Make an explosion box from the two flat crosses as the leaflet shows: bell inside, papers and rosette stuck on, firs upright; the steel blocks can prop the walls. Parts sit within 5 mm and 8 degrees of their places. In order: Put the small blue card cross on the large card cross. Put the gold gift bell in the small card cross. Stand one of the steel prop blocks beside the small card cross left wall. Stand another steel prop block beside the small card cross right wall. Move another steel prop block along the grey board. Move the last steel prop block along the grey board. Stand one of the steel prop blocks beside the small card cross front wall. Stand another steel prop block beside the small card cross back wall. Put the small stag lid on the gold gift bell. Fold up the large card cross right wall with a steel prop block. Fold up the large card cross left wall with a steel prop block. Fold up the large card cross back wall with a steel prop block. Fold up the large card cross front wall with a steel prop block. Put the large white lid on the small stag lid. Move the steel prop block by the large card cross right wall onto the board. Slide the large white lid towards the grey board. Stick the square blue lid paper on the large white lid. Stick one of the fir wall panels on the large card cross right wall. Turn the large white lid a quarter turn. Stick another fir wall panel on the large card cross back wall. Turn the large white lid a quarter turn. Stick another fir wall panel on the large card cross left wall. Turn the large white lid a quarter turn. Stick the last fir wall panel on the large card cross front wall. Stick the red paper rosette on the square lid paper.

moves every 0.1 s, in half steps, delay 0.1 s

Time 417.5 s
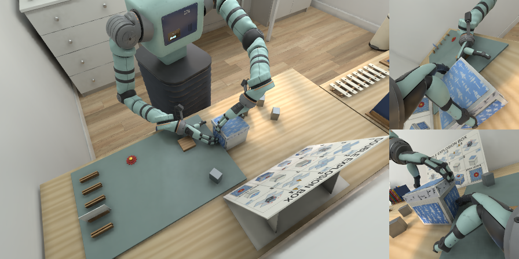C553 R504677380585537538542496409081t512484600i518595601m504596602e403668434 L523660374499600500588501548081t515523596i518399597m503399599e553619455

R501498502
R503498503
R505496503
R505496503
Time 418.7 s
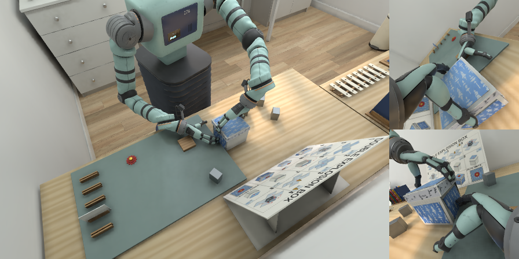C553 R505677381585537538542496409081t512484600i518595601m504596602e404669434 L524660374499600500588501548081t515523596i519399597m503399599e552618455

R501498502 Lt498498501i499504502m501501500
Ri499500500
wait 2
R496496499
R492496498 L499498504
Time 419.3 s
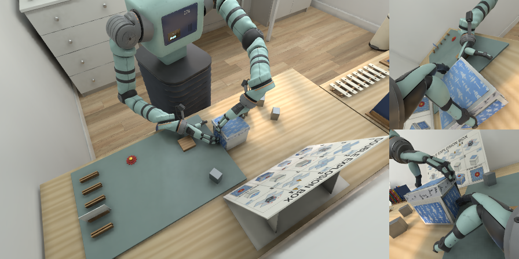C553 R506677381585537538542496409081t512484600i517595601m504596602e404669434 L524660374499600500588501548081t514523596i518399597m503400598e552618455

R491498496 L499498506
R489498495i501500500 L499498506
R489496495 L498498508t501498501m500501500
R491494496 L498498510e505496503
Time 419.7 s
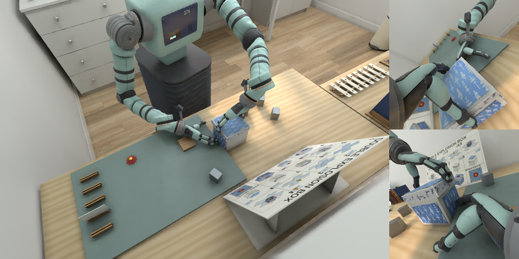C553 R504677380585537538542496409081t512484600i517595601m504596602e402668434 L524660374499600500588501548081t514522596i518399597m503399598e553619455

R490492498 L496500509e507496504
R490492498 L496498509e503502503
L496498507
hold
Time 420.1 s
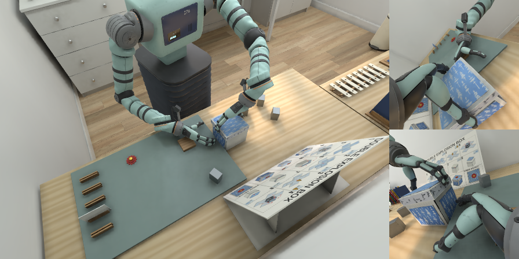C553 R501677378585537538542496409081t512484600i518595601m504596602e400667433 L523660376499600500588501548081t515523596i517399597m503400598e555619457

hold
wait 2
R485484494 L501498504t500499500i500502501
R467468484 Lt499500500i500500501m500500501
R448456469e462482477 Lt500501499i500499499m500499499
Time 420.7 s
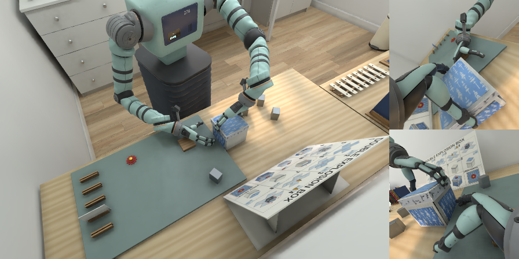C553 R500675378585537538542496409081t512484600i518595601m504596602e399667432 L523660376499600500588501548081t515522596i517399597m503400598e555619457

R430452457500504500500e454476477 L499496504t500502499i500499499m500498499
R425466452501524496500e464488514 L499482504t500503498i500499498m500497497
R425482450501548494500e490508559 L500468502500498500500t500503498i500497498m500497497
R418488446499558494500e511518576 L499468504500486500500t499504497i500496497m500496497
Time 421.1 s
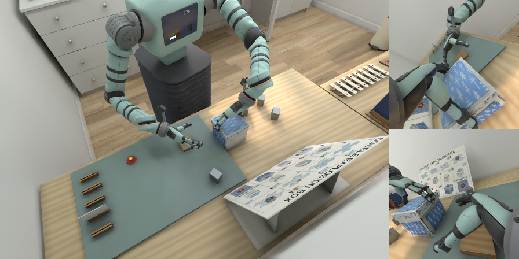C553 R486667368588537531535497406081t512484600i518595601m504595602e390663431 L523659376499600500588501548081t514524595i517397595m503397597e555618457

R411488440499560494500e528520572 L501474504500472500500t499503497m500496498
R408488436500560492500e545522562 L501484502500458500500t499502498m500497498
R407492431499560494500e543518543 L500492500500446500500t499501499
R409492432499560494500e537512525 L500496500500440500500
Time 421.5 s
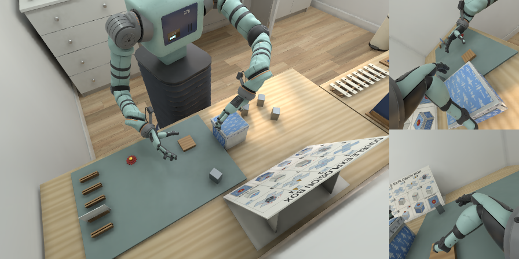C553 R467664354594532491492496400081t512484600i518595601m504595602e394667446 L523654376500600500576500565081t514529592i517393593m503393594e560617459

R409490432497562493500e544514512 L500496500500440500500
R409488432496562493500e574520507 L500496502498442500500
R411488432495562495500e608522496 L501496502498440500500
R413490433497562495500e622516479 L502494500500440500500
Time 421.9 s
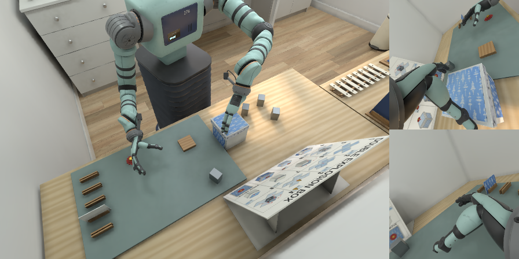C553 R446662337583527450449496414081t512484600i518595601m504595602e403670449 L523654375500600500540500592081t513529592i517393592m503392593e564616462

R417492434497560495500e613508465 L502496500500440500500
R433494445495558497500e612500460 L500498500500440500500
R446496459495554497500e601494462 L498496500500440500500
R435500452499534498500e524494450 L500496502500442500500
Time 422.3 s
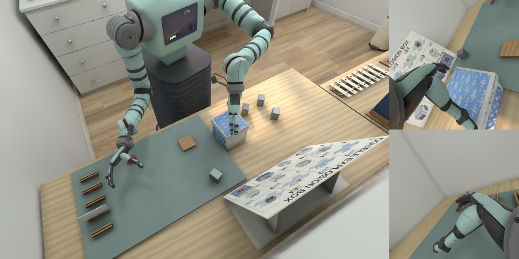C553 R426661322555522419418497443081t512484600i518595601m504595602e424672442 L523654375500600500495500600081t513529592i517393592m503392593e563615461

R417502440e449494437 L500496502500446498500
R405506439500504500500e424490437 L498496501500458498500
R410510446e428486446 L498498501500472500500
R435508460 L499498504500486500500
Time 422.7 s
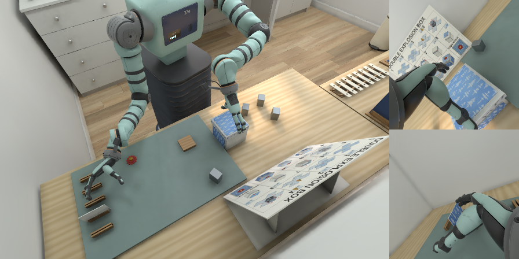C553 R409662309543520412410497456081t512484600i518595601m504595602e418670430 L523654375500600500457500590081t513529592i517393592m503392593e558614457

R462504477
R483498492
L501496502
hold
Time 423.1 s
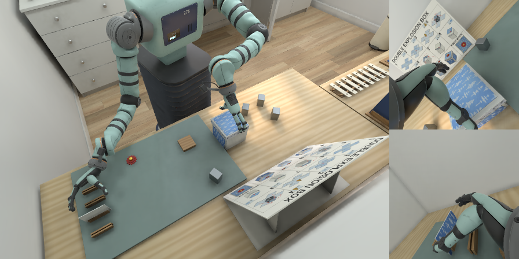C553 R399664303543520412410497456081t512484600i518595601m504595602e410668424 L523654375500600500452500587081t513529592i517393592m503392593e557614456

hold
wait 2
R501496502
hold
R502498500 L501498504
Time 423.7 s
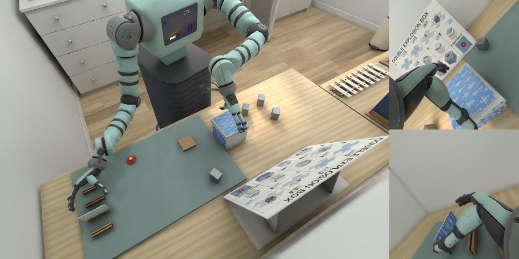C553 R399664303543521412410497456081t512484600i518595601m504595602e410668424 L523654375500600500452500588081t513529592i517393592m503392593e557614456

R507510489501502502500 L499504506
R511522478505504503500 L499512506
R514524475505504503500 L499520506
R514522475505502503500 L499524506
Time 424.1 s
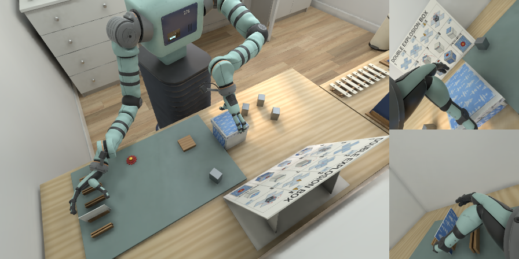C553 R400667300541523412410497457081t512484600i518595601m504595602e413667421 L523655375500600500452500588081t513529592i517393592m503392593e557615456

R511516478 L499520506
R508510483 L498512508
R506502493 L499506506
R502498500
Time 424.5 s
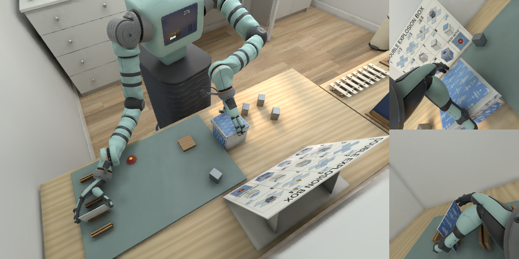C553 R402672294540525412409497458081t512484600i518595601m504595602e417666416 L523660376500600500452500588081t513529592i517393592m503392593e556618457

hold
Rt500502502i500497502m500498502 Lt500497502i500503502m500502502
Rt500507504i500491504m500492503 Lt500492506i500509506m500508506
Rt500512504i500488504m500489503 Lt500489508i500511508m500512509
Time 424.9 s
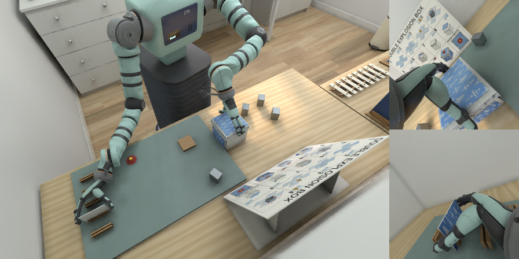C553 R402672294540525412409497458081t512484601i518594602m504595603e417665416 L523661376500600500452500588081t513528592i517394593m503393594e556618457

Rt500505502i500497502m500499501 Lt500498502i501500500m500499499
Rt500504501i500499501m500502500 Lt500500499i500498498
Rt500503501i500498501m500502500 Li500499498
Ri499495502 Lt500496502i500504502m500502501
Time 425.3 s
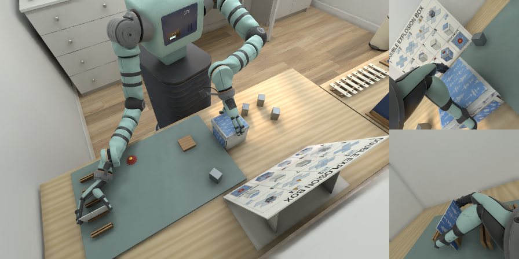C553 R402672294540525412409497458081t512490603i518590604m504590605e417665415 L523661376500600500452500588081t513526594i518396595m503395595e556618457

Rt500506502i499492502m500496501 Lt500495503
hold
Ri500494502
hold
